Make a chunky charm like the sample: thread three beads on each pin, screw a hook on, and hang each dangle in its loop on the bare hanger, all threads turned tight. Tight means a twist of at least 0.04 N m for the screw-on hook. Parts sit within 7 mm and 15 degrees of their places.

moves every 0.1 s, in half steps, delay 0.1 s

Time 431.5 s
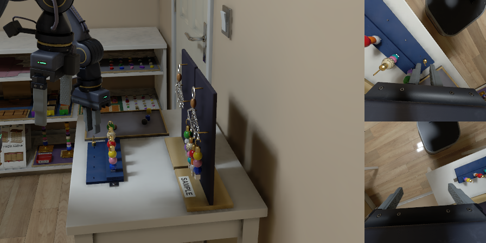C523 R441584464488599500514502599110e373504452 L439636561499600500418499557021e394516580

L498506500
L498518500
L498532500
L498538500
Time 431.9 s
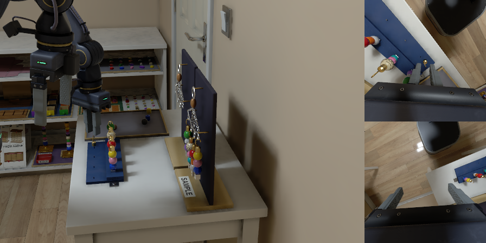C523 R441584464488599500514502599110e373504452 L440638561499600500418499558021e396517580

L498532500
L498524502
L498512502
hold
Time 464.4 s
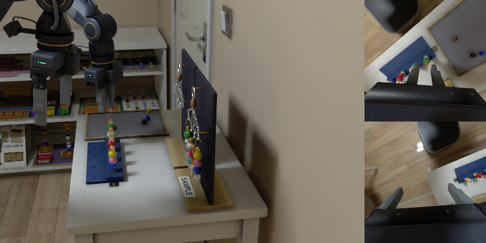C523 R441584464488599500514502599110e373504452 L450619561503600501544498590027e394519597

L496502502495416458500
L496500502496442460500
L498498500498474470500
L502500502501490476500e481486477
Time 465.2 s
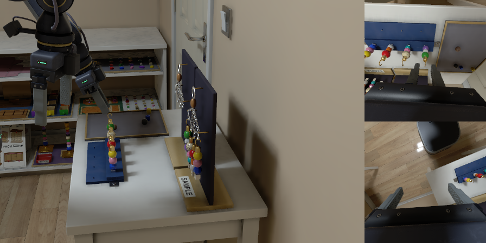C523 R441584464488599500514502599110e373504452 L450620561543590507488498599027e381508582

L500498502501494478500
L500498500501496478500e474498404
L498496502501496480500e474504404
L496496504503496482500e482506431
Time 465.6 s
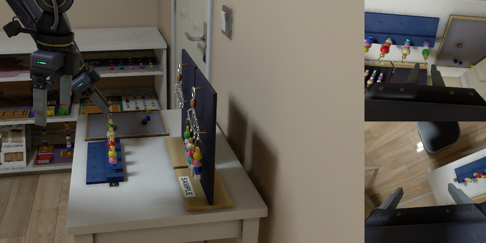C523 R441584464488599500514502599110e373504452 L451620561556582509485499599027e376506566

L498498502501498484500e492506463
L500500502501500486500
L500500500501500486500
L500496500501500486500
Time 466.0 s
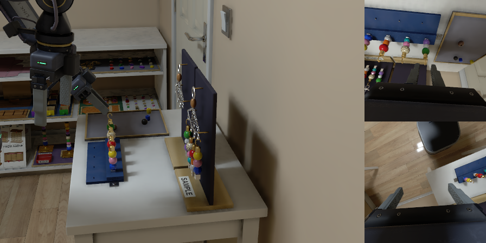C523 R441584464488599500514502599110e373504452 L450620562564576511483499599027e374507558

L498496500503500486500
L498496500503500486500
L498496502501500484500
L498496502501500486500
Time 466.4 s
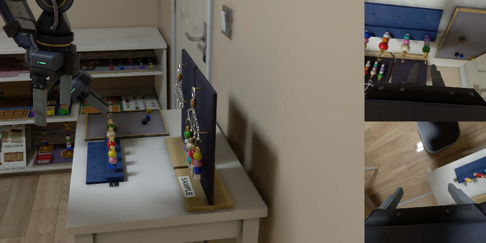C523 R441584464488599500514502599110e373504452 L450619561572568512483500599027e377508563

L498498502503500486500
L498498500503500486500
L498498500503500484500
L498496502503500478500e532518494
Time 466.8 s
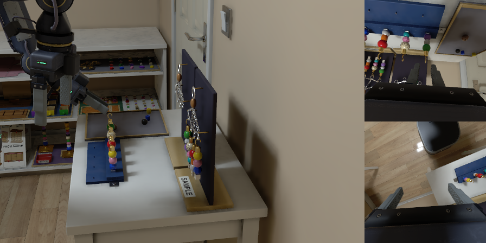C523 R441584464488599500514502599110e373504452 L450619561579560513483500599027e380509564

L498496502503500478500e538522498
L498498500501500486500
hold
hold
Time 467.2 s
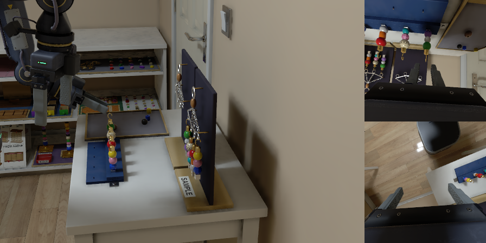C523 R441584464488599500514502599110e373504452 L450619561585550514483500599027e387513563

L500506502e510506507
L504516502e523516509
L508530502e543528511
L510540505500502500500e553538513
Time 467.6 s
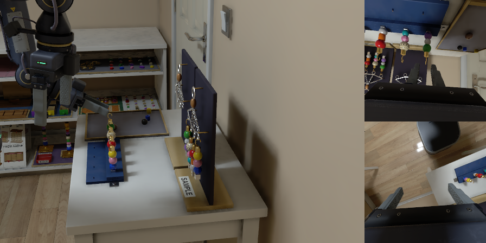C523 R441584464488599500514502599110e373504452 L451621561585550514483500599027e389514563

L508536504e547536515
L504524502e531526512
L498510500e516512507
Le506504502
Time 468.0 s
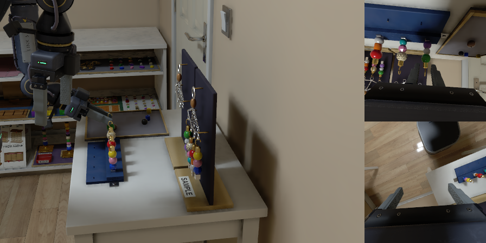C523 R441584464488599500514502599110e373504452 L453628562585550514484500599027e398521566

hold
L498498502500500500473
hold
hold
hold
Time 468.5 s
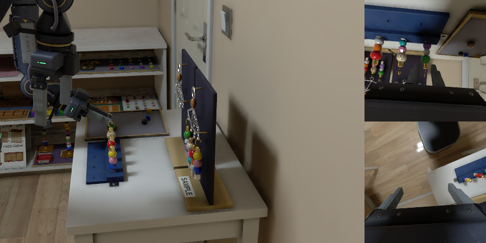C523 R441584464488599500514502599110e373504452 L453628562585550514484500599025e399521566

hold
hold
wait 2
L498488500e493494512
L500476500e484484525
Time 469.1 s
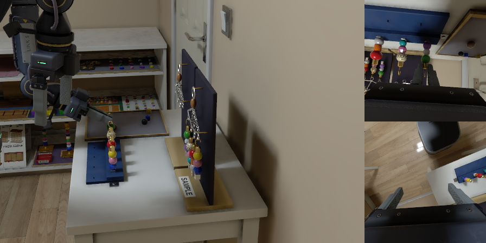C523 R441584464488599500514502599110e373504452 L453628562585550514484500599011e399521566

L504456500e473472548
L514440503e462464562
L534438506e461466552
L558444505e468478532
